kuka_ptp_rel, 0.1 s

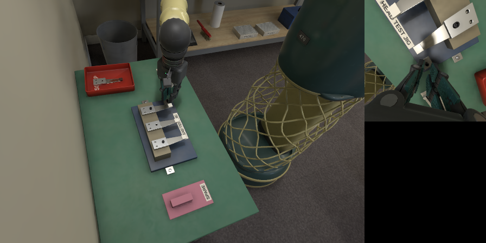R joints 83 25 95 100 84 93 29, 719 43 44, 0 0 -100, 71 -71 0, 16. Torso joints 638. Camera 891 523 605, -26 -52 -81, -95 30 11

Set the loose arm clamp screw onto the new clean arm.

; hold
